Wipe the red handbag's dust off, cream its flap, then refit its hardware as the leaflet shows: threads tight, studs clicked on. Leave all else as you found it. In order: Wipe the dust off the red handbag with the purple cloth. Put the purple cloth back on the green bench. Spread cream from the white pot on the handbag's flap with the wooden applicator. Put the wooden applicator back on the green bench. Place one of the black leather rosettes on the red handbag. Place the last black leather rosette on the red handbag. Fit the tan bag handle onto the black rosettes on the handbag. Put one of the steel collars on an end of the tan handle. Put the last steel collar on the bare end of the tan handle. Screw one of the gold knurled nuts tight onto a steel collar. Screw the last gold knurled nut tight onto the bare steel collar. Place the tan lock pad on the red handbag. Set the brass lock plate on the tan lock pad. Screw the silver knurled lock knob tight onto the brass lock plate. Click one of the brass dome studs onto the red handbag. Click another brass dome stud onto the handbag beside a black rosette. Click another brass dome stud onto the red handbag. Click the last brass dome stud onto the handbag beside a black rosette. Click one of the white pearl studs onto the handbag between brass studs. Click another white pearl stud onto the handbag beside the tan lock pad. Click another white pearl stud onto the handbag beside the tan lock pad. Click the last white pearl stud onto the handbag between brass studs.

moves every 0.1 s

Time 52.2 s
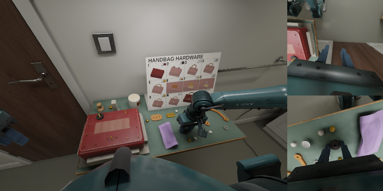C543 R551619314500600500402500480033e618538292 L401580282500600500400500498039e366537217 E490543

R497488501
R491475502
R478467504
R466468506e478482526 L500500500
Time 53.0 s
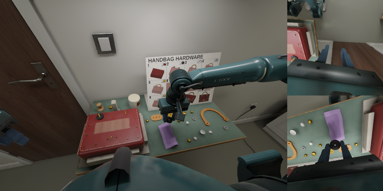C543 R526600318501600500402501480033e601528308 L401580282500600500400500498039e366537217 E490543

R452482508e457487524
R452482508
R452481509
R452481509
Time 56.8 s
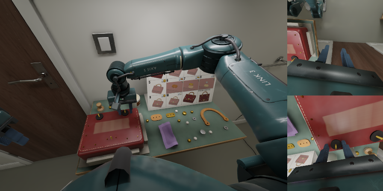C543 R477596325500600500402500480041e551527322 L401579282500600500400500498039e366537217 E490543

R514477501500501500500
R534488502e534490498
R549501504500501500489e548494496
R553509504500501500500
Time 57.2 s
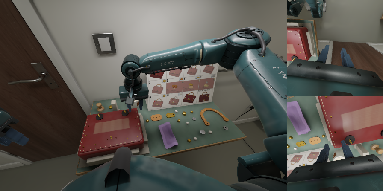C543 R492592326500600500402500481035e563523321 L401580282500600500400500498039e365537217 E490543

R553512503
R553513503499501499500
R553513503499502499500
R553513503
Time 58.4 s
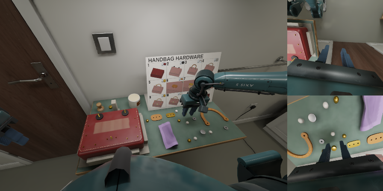C543 R559608331500600500401500486030e618534292 L401579282500600500400500498039e366537217 E490543

R552513503500502500500
R552513503
R544511503500501499500
R533508502
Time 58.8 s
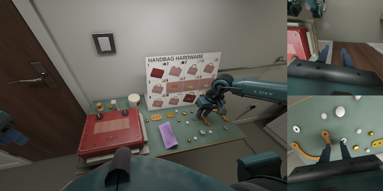C543 R578613333500600500401500488030e626538279 L401579282500600500400500498039e365537217 E490543

R520505501
R509502501
hold
hold
hold
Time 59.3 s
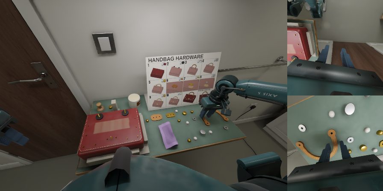C543 R582614333500600500401500488030e627538276 L401579282500600500400500498039e366537217 E490543

R499505500
R499511499e498499503
R499513499e498499504
R500511499e498500503
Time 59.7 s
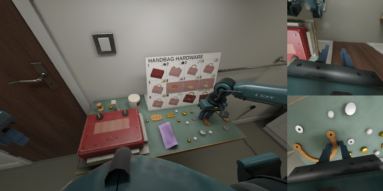C543 R582618333500600500401500488030e626539277 L401580282500600500400500498039e366537217 E490543

R500507500e498501502
Re500500500
hold
R500501500500501500470
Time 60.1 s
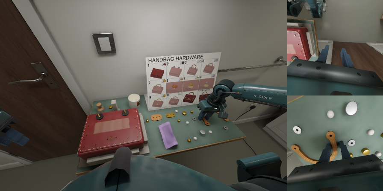C543 R582619333500600500401500489030e626539278 L401580282500600500400500498039e366537217 E490543

hold
hold
hold
hold
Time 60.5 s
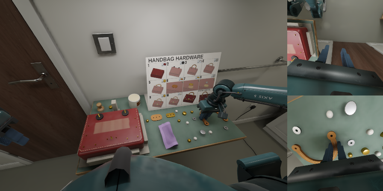C543 R581619333500600500401500489014e626539278 L401580282500600500400500498039e366537217 E490543

hold
R491491500
R479482500
R462478500
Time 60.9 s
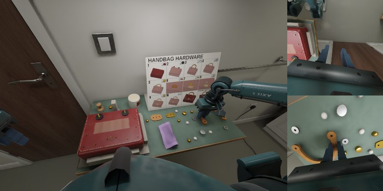C543 R576615333500600500401500489014e625538279 L401580282500600500400500498039e366537217 E490543

R452480499e484490529
R446483499e478487535
R445485499
R445485498500501501500
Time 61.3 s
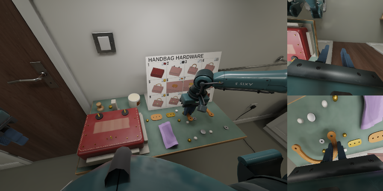C543 R553607332501600500401501489014e617532293 L401579282500600500400500498039e366537217 E490543

R445484498
R445486498
R445486499500501500500
R445486499e456487531
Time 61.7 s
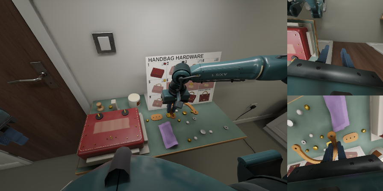C543 R530601331500600500400500491014e602529307 L401579282500600500400500498039e366537217 E490543

R445485499e455486527
R445485499
R445485499
R445486499
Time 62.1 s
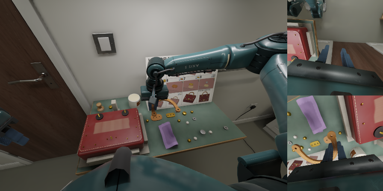C543 R507595330500600500400500491014e582525317 L401580282500600500400500498039e366537217 E490543

R445485499500501501500
R445485498e449492509
R445485498
R445485499
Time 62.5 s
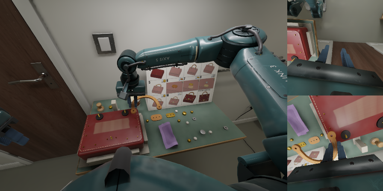C543 R483589329500600500400500492014e560522321 L401580282500600500400500498039e366537217 E490543

R446486499500501500500
R446486499
R445486498
R445488499
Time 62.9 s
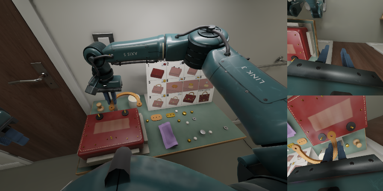C543 R460583328500600499400500493014e538522319 L401580282500600500400500498039e366537217 E490543

R448493499501501501500
R462502499
R478509500
R491508501
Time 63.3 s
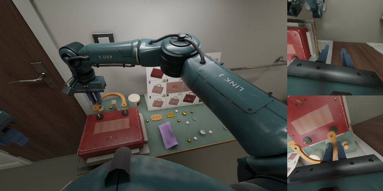C543 R446584327500600500400500494014e521524314 L401580282500600500400500498039e366537217 E490543

hold
R500501500
hold
hold
hold
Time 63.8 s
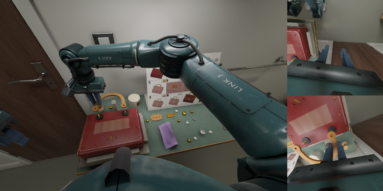C543 R446584327500600500400500494014e520525313 L401580282500600500400500498039e366537217 E490543

R499507500500499499500
R499515499
R499517499500499500500
R500513499
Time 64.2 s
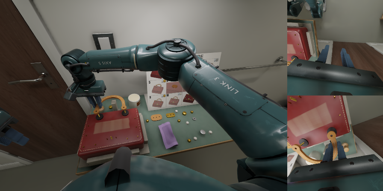C543 R446589327500600500400500493014e519528313 L401580282500600500400500498039e366537217 E490543

R500509500500499500500
R500508500
R500505500
hold
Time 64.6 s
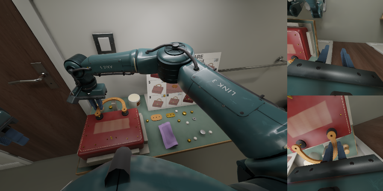C543 R446593327500600500400500492014e519529314 L401580282500600500400500498039e366537217 E490543

hold
hold
R500504500
R500508500
R500510500
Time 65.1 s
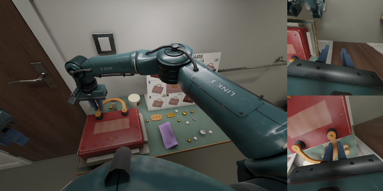C543 R446594327500600500400500492014e519530314 L401580282500600500400500498039e366537217 E490543

R499508500
R499505500
hold
hold
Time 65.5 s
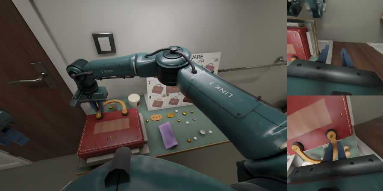C543 R446596327500600500400500492014e519531314 L401580282500600500400500498039e366537217 E490543

R500500499500500500510
R500500499500500500508
R500500500
hold
R500497501
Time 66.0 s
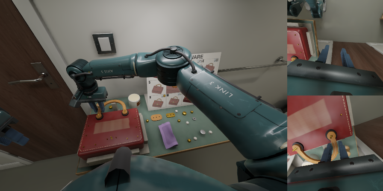C543 R445596326501600500400500492022e519531314 L401580282500600500400500498039e366537217 E490543

R500485500
R503472500
R515465501e518476504
R529466501500500501512e532473509
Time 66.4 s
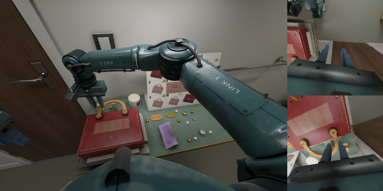C543 R448587327500600500400500492022e522526314 L401580282500600500400500498039e366537217 E490543

R542481501500499500500
R550499501500498500500
R553512502
R554516502499499500500
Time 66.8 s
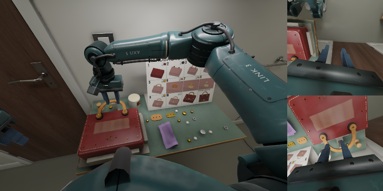C543 R467583328499600501401500490034e542520320 L401579282500600500400500498039e366537217 E490543

R554517501499498499500
R554516501
R553516501
R553516501500499500500e550503494
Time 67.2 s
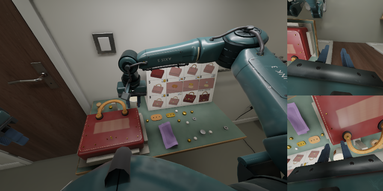C543 R487589328500600500401500488034e564523321 L401579282500600500400500498039e366537217 E490543

R553516502500498500500
R552515502
R553516501499499499500
R553515501500498499500
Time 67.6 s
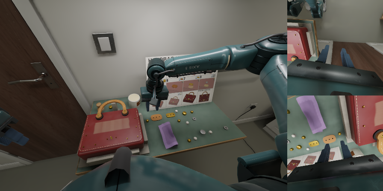C543 R512597329500600500401500486034e585526316 L401579282500600500400500498039e366537217 E490543

R553516501500498499500
R552516501e541507476
R553516502499499500500
R553515502500498500500
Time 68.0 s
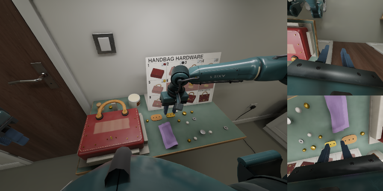C543 R535604330500600500401500484034e603530306 L401580282500600500400500498039e366537217 E490543

R553516501
R553516501500499499500
R551515501500499499500
R549514501500499499500
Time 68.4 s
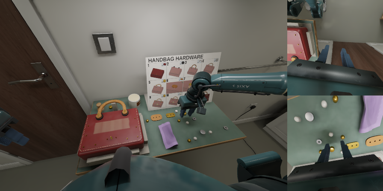C543 R557610331500600500402500482034e618535292 L401580282500600500400500498039e366537217 E490543

R539512501
R527508501500499500500
R514504501
hold
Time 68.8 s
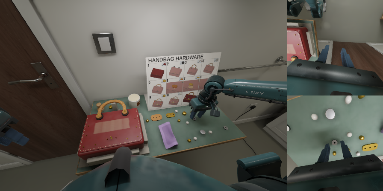C543 R569614332500600500402500481034e623537284 L401580282500600500400500498039e366537217 E490543

R500500500
hold
R500501500
R500506500
R500511500e497498504
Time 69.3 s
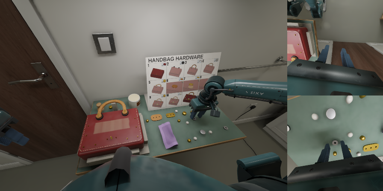C543 R569615332500600500402500481034e623537284 L401580282500600500400500498039e366537217 E490543

R500512500
R500510501
hold
R500502500
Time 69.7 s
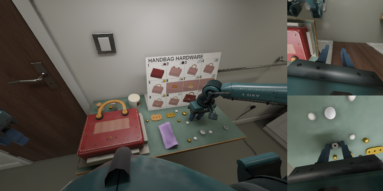C543 R569619332500600500402500481034e622537285 L401580282500600500400500498039e366537217 E490543

R500501500500500500466
hold
hold
hold
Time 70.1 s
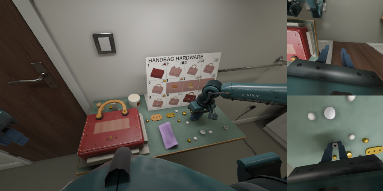C543 R569619332500600500402500481019e622537285 L401580282500600500400500498039e366537217 E490543

hold
hold
R492491500
R481481499
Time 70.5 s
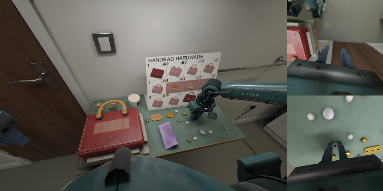C543 R567617332500600500402500481019e622537286 L401580282500600500400500498039e365537217 E490543

R467477499
R456479498
R451482497
R449483497e472488532
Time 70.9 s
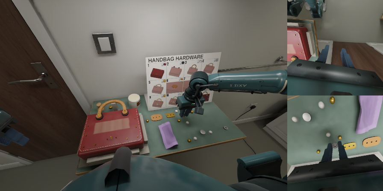C543 R551609331500600500402500481019e615534295 L401580282500600500400500498039e366537217 E490543

R449484497e468487532
R449483497e466487530
R449484497
R449484497
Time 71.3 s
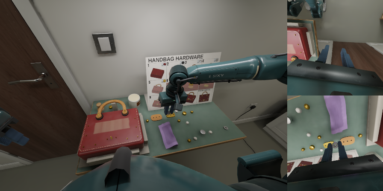C543 R527601329500600500402500481019e600528308 L401580282500600500400500498039e366537217 E490543

R450484497
R451484497
R450484497e457488517
R450484497
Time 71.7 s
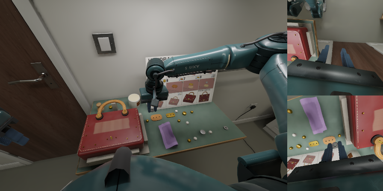C543 R506595327500600500402500481019e582525317 L401580282500600500400500498039e366537217 E490543

R449483497
R450484497
R451485497
R454486497
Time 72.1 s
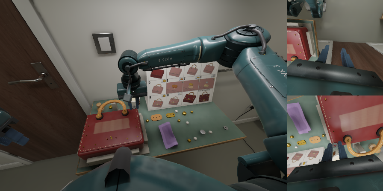C543 R485588325500600500402500480019e562522321 L401580282500600500400500498039e366537217 E490543

R463488498
R475492498
R487496499
hold
